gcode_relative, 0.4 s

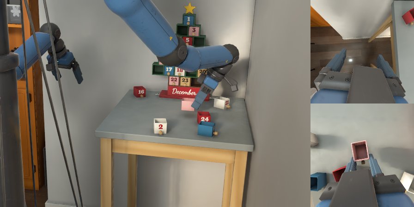R 591 -372 811, -6 47 -88, 99 14 0, 40. L 549 149 863, 50 -4 -87, -9 -100 0, 94. Base. Camera -852 -652 1259, 91 28 -30, 30 -95 4

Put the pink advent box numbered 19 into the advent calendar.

T1 G91 G1 X35.9 Y18.3 Z41.4 A-0.4 B-0.2 C-26.2 S34.3
